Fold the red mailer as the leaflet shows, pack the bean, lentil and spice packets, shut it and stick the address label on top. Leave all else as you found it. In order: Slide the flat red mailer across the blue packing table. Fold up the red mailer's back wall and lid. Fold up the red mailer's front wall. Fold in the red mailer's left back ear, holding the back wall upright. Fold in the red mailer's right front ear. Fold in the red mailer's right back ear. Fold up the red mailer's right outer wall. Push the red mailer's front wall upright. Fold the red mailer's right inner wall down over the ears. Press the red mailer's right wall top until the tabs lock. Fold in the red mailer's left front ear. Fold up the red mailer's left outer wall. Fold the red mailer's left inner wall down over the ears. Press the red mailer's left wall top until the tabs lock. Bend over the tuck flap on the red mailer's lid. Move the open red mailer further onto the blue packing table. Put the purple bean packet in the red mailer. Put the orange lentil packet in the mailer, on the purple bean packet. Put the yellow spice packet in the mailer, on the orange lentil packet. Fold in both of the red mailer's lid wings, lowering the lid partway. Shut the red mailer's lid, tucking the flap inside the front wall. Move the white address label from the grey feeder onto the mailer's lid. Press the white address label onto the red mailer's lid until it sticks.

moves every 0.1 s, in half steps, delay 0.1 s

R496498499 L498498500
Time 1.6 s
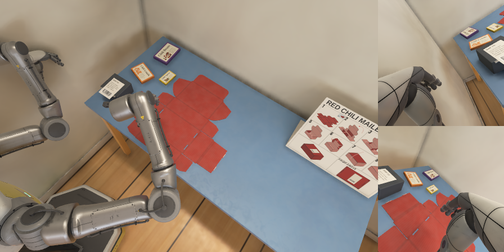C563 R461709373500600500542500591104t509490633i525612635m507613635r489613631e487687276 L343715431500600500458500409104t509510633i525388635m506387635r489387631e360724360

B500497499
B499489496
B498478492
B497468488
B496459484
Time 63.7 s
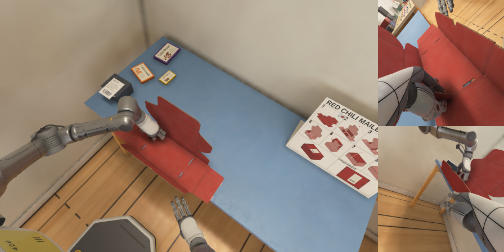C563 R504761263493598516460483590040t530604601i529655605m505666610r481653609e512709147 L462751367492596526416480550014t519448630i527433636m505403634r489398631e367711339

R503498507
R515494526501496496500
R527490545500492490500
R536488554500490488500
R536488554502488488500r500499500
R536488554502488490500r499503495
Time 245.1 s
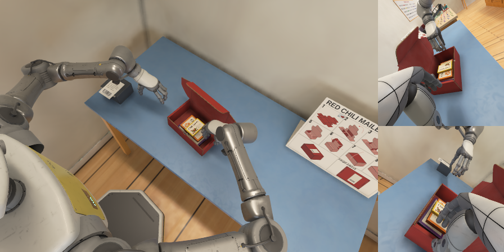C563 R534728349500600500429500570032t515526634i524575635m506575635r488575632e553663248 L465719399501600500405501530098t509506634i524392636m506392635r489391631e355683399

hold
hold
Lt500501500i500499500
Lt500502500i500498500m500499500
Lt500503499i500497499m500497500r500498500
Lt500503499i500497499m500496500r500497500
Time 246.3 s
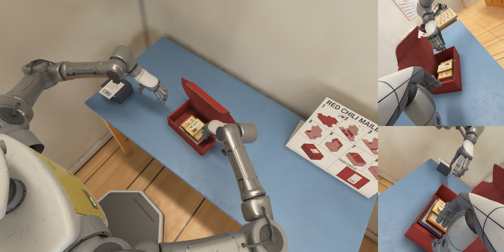C563 R535727349501600502426499568033t515526634i524575635m506575635r488576632e554663247 L466719400502600501406502534103t509509633i524390636m506388635r489387631e356682399

R531466486524470493500t499491500i500509500m500509500r500509500 L515482515510534484500t502489501i500506500m500509500r500509500
R531468486522470492500t499492500i500508500m500508500r500508500 L516482513510534484500t502489500i500509500m500510500r500510500
R531468486522472490500 L516482513510532484500t502490500i500510499m500511500r500511500
R531466488522472490500 L515482515510532484500t502490500i500510500m500511500r500511500
R531468488522470492500t500499500 L515482515510534484500t501494500i500510500m500511500r500511500
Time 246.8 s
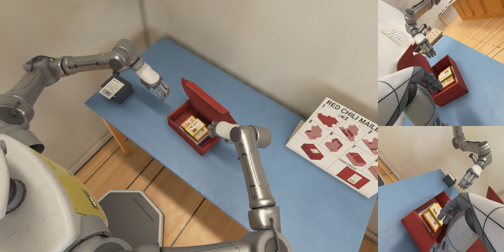C563 R544718347505597525411493544052t513517634i524585636m506585636r488586632e555662240 L471714405519598507422510562073t512492634i525403635m506403635r489403631e359680401

R531468486522470492500 L515482515509534486500t501495500i500510500m500511500r500511500
R531468486522472492500 L517482516509532486500t501496500i500504500m500505500r500505500
R531468488522472492500 L515484515510532484500i500504500m500504500r500504500
R531468488520472492500 L515482515510532484500t501496500i500503500
R531468488520470492500 L515482515509534486500t500497500
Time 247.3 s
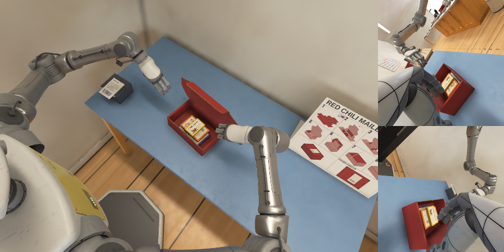C563 R553709345501589546402493516053t513516634i524585636m506585636r488586632e555661237 L476710410536593507447514584056t513486634i525413636m506413635r489413631e365678403

R531468488522470490500 L515484515509534486500t500499500i500501500
R533470489522472490500 L515484517510532484500t500498500i500501500m500501500
R533470489522472492500e501490513 L517482518512532484500t500499500
R529470490520474492500 L517482516511532486500t500499500
R518480493511484494500 L515484515509532486500t500501500
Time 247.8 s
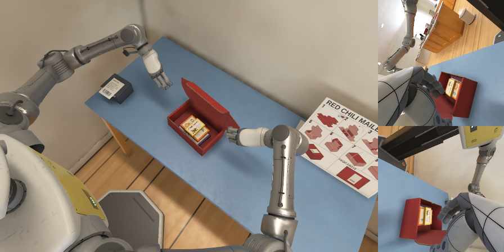C563 R561700343493577564401500488053t513516634i524585636m506585636r488586632e555660238 L481705414550586502478510597053t513483634i524415636m506415635r489414631e375677405

L515484515509534486500
L515484517510534484500
R498498500500500500500 L517482518510532484500
L517484518511532486500
L515484515511530488500
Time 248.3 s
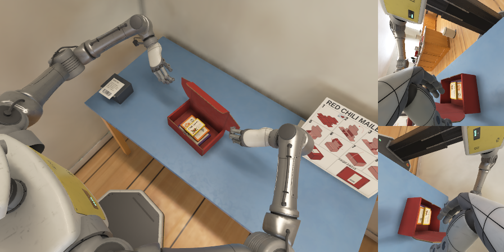C563 R562700343492576564401501486053t513516634i524585636m506585636r488586632e555659239 L486701419562578491511502599053t513484634i524415636m506415635r489414631e387673406

L509488508506518491500
L502494502
hold
hold
hold
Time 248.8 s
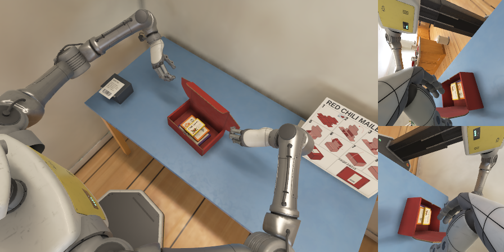C563 R562700343492576564401501486053t513516634i524585636m506585636r488586632e555659239 L488700420564576488519499598053t513484634i524415636m506415635r489414631e391671406

hold
R495512515 L514512493500502500500
R490526531 L529526488
R488532536 L535532487500502500500
R488532536 L535532487
R486530536 L533530487502502500500
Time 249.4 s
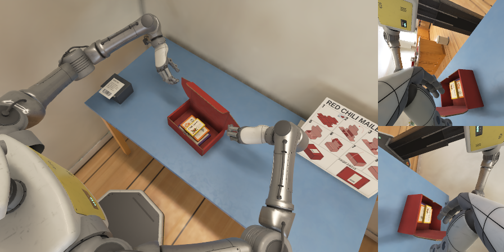C563 R561706350491576564401501486053t513516634i524585636m506585636r488586632e554663246 L494706419564576487521500598053t513484634i524415636m506415635r489414631e398674404

R486528536 L532530484
R487528534500498500500 L532530484502502500500
R487528532 L531528486500502500500
R492518521 L520516492
hold
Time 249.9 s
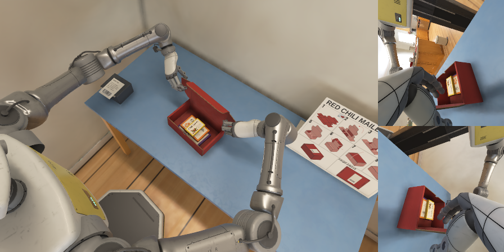C563 R558714359490576564401500485053t513516634i524585636m506585636r488586632e551667256 L503714415563576485523500597053t513484634i524415636m506415635r489414631e407675401

hold
hold
hold
hold
L498500500
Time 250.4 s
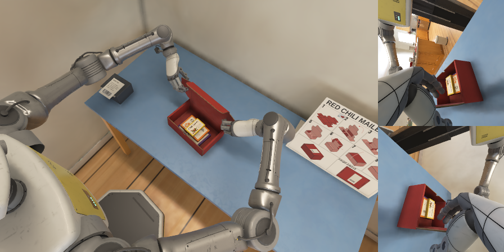C563 R558714360491576564401501485053t513516634i524585636m506585636r488586632e551667256 L504714415563576486522499597053t513484634i524415636m506415635r489414631e407675401

hold
hold
hold
R491498492500512500500t501504500i500496500m500496500r500496500 L491498494500488500500t501497500i500504500m500504500r500503500
R486498487500526500500t501505500i500495500m500495500r500495500e508506453 L484498488500474500500t501495500i500505500m500505500r500505500
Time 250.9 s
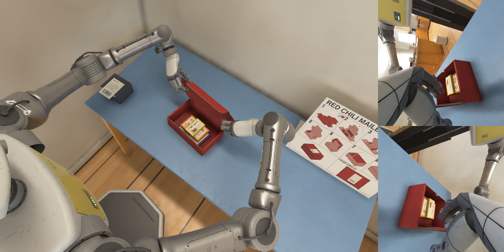C563 R557714359493576564401500488052t513517634i524584636m506585636r488585632e551668254 L503714415563576488519499598052t513484634i524415636m506415635r489414631e405676401

R481496482500530500500t501505500i500495500m500495500r500495500 L479498481500468500500i500505500m500505500r500505500
R479496481502530500500t501504500i500494500m500495500r500494500 L480496479500468498500t501496500i500506500m500505500r500505500e438526501
R479498485502530500500t501504500i500494500m500495500r500494500 L482498480498470498500t501496500i500506500m500505500r500505500
R478500489502530500500t501504500i500494500m500495500r500494500 L484500480498470500500i500506500m500505500r500505500
R477500491502528500500t500499500i500494500m500495500r500494500 L486500479500468500500t500501500i500506500m500505500r500505500
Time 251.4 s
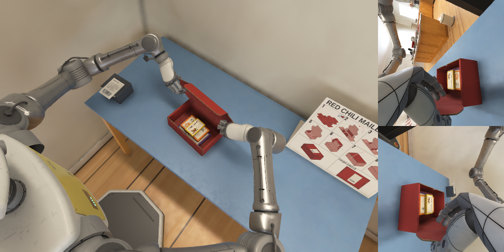C563 R553714356512577563401501517037t514523634i524575636m506576635r488576632e553669238 L499714411564577507489499599037t514478634i524425636m506424635r489423631e387684401

R475496491502528500500i500494500m500495500r500494500 L489498475500468498500i500506500m500505500r500505500
R473496492500528500500i500494500m500495500r500494500 L489498473498470498500i500506500m500505500r500505500
R473496494500530500500i500494500m500495500r500499499 L492498472498470498500i500506500m500505500r500505500
R472498498502530500500i500494500m500495500 L498498471500470498500i500506500m500505500r500499500
R471498504502528500500i500494500m500495500 L502500470500470498500i500506500m500505500
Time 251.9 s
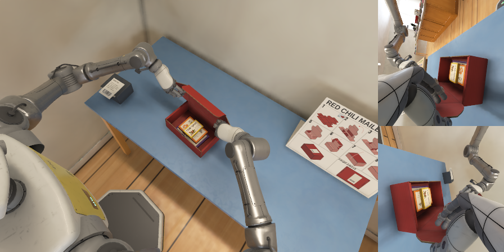C563 R548714354528577558410501543033t513518634i524566636m506568636r488571631e553669229 L497714406559576525461500592034t513483634i524434636m506432635r489429631e377690397

R472498508502528500500i500494500m500494500 L506500471500470500500i500506500m500505500
R471500512502530498500i500494500m500494500 L510498471500468500500t501496500i500506500m500505500
R472500515502530498500i500493500m500494500 L514500470500468498500t501496500i500506500m500505500
R477500514500528500500m500494500r500501500 L516500473500470498500i500506499m500505500
R478500516500530500500i500496499m500494500 L517500475500470500500m500505500
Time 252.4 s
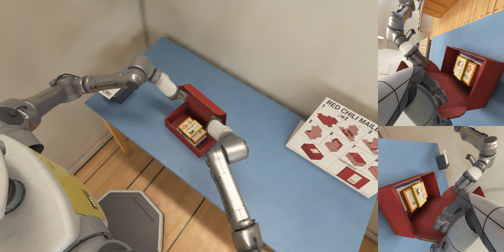C563 R542714356542577548425500566024t513518634i525557636m506560636r488572631e548680231 L499714399550577541436500577027t513484634i525443636m506439636r489426631e377699391

R480498518500530498500t501512499i499494498m500498499r501500500 L519498475502470500500m500505500
R482500519500530498500t503529493i497486493m500495496r500498500 L519500477502468500500t501487499i499504499m500502499r500501500
R484500517500528498500t505543485i495479489m499491494r500495499 L518500481502470500500t503470493i497513494m500505496r500503499
R489500512500518498500t505541482i495481488m499491494r500494499 L511500488502482500500t505456486i495520489m499509494r500506499
Rt504535484i495481489m499491496r500495499 Lt504460484i496519489m499509495r500506499
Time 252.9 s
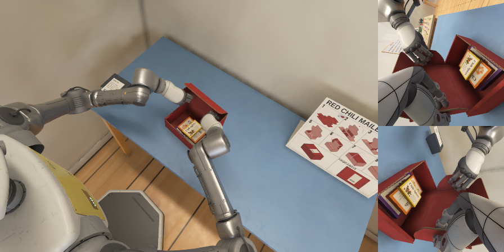C563 R538714360552577537443500582000t516535632i523547632m506551631r489568630e541692239 L503714395538577552419500558000t516466632i523453632m506447632r489429631e385708383

Rt504535484i494479488m500492497r500496499 L500498498t503466485i496518490m500509496
R498498500t504535484r500497499 L500498498500500500500t503466485i494521489m500509497r500504499
Rt504536483i493478487m500491497r500497500 Lt503466484i494522487m499510496r500504499
Rt504537482 Lt504463483m498511496
R496502501500500498500t504537482m498492496r500498500 L501502496502500498500t505461481
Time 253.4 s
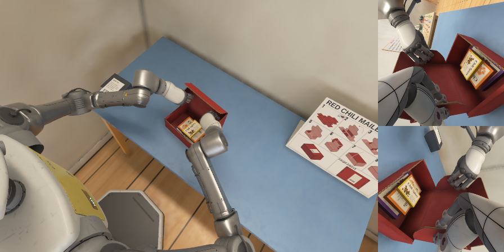C563 R538714360553576537443500582000t516535633i524547633m508549633r489563630e541693239 L503714395538576552418500558000t516466632i523454633m507451633r489436629e386708382

R485506503505498495500t504537482r500497500 L503508486505502495500t505461481i494520488r500502500
R477512503508496491500t504538481 L503512478510504492500t505461481m499511495
R476516497511498488500t504538482r500498500 L494516478513502488500t505461481m500510495
R480520490513498484500t504538481r501497499 L487522483513502486500t505461481i493522487r500502500
R479528483516498481500t504538481i493478486 L481528482516504483500t505461481m499508495
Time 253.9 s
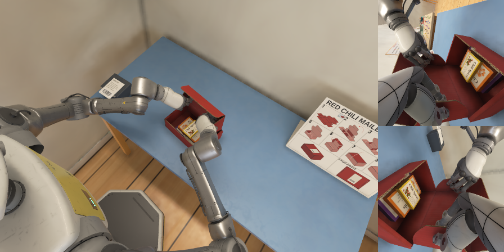C563 R534716360559568544442498581000t516534633i524547633m504547632r488560630e535700236 L503716391545568558419502559000t516466633i523453633m506453633r489438629e381713376

R480534479519496479500t504538481 L479536481520504482500t505461481
R482540480519492477500t504538482 L479540483523506480500t505460480r500502500
R484544480517490477500t504538482i493477486 L481544486522510482500t505460480
R488546481515490477500t504538482m501495497 L480546490522510482500t505460481
R491548486515490477500t504538482 L483548492522510482500t505460481r500502500
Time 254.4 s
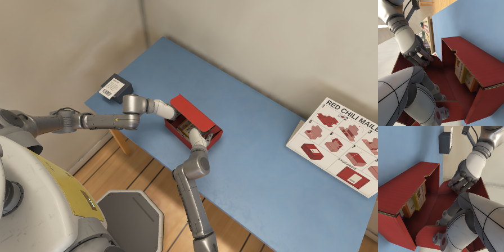C563 R530724355567546558436496577000t516534633i524548633m504547632r488560629e522713223 L497724387559546567424504565000t516466633i524453633m506453633r489441629e367722364

R492546488515492477500t504537482i493476485 L485546493522510484500t505460481
R494542489515492479500t504538482 L487542493522508484500t505460481
R494542489515494479500t504537482 L489542494522506484500t505460481r500502500
R496540491514496481500t504537482 L493538496519504486500t505460481
R497526495508498489500t503537482 L495526497t505460480
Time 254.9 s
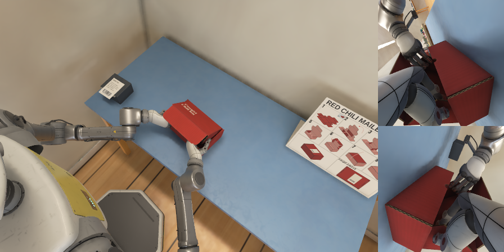C563 R529733352570522567431499572000t516534633i524548633m504547632r489560629e503724216 L495734386568523570428502570000t516466633i524453633m506453633r489444629e359727351

R498512498t503537482 L498512500502502498500t505461480r500502500
Rt503537482 Lt505461480i493522486
Rt503537482i492476484 Lt505461481
Rt502528489i495482490m501496498 Lt503471489i495516491m500506497
Rt500508498i499495498m500499500r500499500 Lt501491498i499505498m500502499
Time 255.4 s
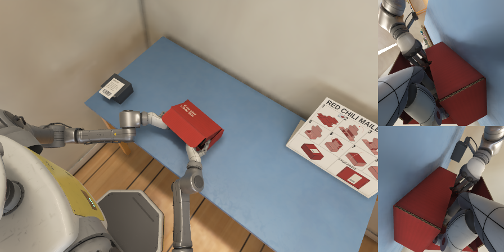C563 R529734352571520568431499572000t516534633i524548633m504547632r489560629e500725216 L495734386569520569429501570000t516466633i524453633m505453633r489445629e359727351

Rt500499500i500501500m500501500r500501500 Lt500501500i501500500m501500500r500499500
Li500499500m501499500r500498500
Ri500502501m500502500r500501500 Lt500500499r500497500
Rt500502499m499502500r500501500 Lm500498500
Rt500500499i501511503m499507501r500504500 Lt500502499i501493502m500496500r500496500
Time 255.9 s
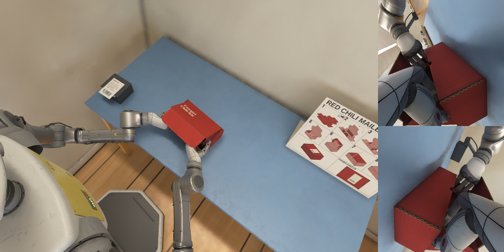C563 R529734352570521568431499572001t515530633i524548634m504548631r488562630e501725216 L495734386569521569429501570001t515470633i523454633m505452633r489443629e359727351

Rt499497500i501513501m499511502r501507501 Lt499504500i501490500m501489501r500492501
Rt499493501i501518502m500518504r501507501 Lt499508501i502472502m500486501r500488502
Rt498489501i501519500m501515502r501507501 Lt498512502i501473500m500485501r500487502
Rt498489501i501519500m502516502r500507500 Lt498513501i500471498m500483501r500489501
Rt499492501i500514499m501511501r500507500 L498502500t498510500i499480497
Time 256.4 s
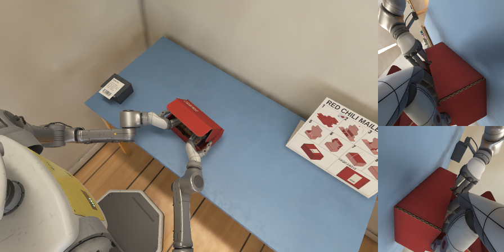C563 R529735352570521568431499572033t514520634i525571636m505567634r489573631e501725216 L495735386569522569429502570036t513481634i524425634m506433634r489428631e359727351

Rt500499500i500510499m502508501r500504500 Lt500501500
Rt501504500r500501500 Lt501496500i500494500
Rt501506500i500502500r500499500 L498500498t501493501i500501502
Rt501505500r500498500 Lt501494500i500504502
Rt501504500i501498500 Li500506502
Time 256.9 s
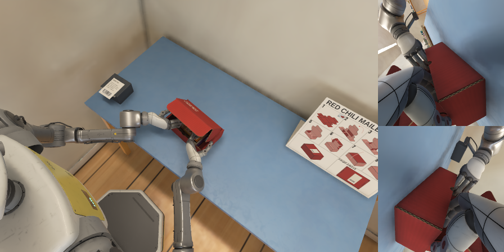C563 R529735352570521568431498572040t514521634i524580635m507575635r489576631e501725215 L495735386569522569429502570043t514479634i523414633m506425635r489425631e359727351

Rt501504500i501500500 Li501498502
Rt501504500i500497501 Lt500499500i502502502
Ri500497501 Li502506501
Li501511500
Rt501511498i500496499m500497499 Lt501481496i500507499m500504499
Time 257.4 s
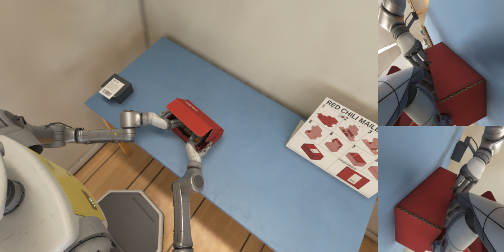C563 R529735352570521568431499572036t514524634i525577636m507575635r489575631e501725215 L495735386569522569429502570040t514479634i524420636m506425635r489425631e359727351

Rt502524494i499489497m500494498 Lt503465489i499513496m500509497
Rt503530491i499486496m500492498r500496500 Lt505457484i499517495m500511497
Rt501519494i499492498m500495499 Lt503470489i499512497m500509498r500503500
Rt498501500i500499500m500501500r500501500 Lt498497500i500504500m500500501r499500500
Rt497489504i501504502m500504501 Lt496512506i500499501m500495502r500499500
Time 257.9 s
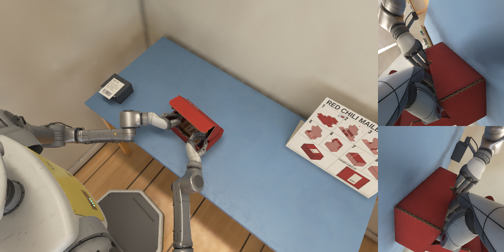C563 R529735352570521568431499572002t519548628i523565632m507568633r489572631e501725216 L495735386569522569429501570000t520444625i523434632m506437632r489426631e359727351

Rt497487505i501505502 Lt496516507i501498501m500493502
R495498493t497488503i501504501m500503501 L493500496t496516506i501496501m500494501
R481490474t498492502i500504501 L471492484t497514504i501495501m500496501
R465482454t498493501m500502501 L451484469t497510503i501495502m500497501
R457476444 L441478459t498507502
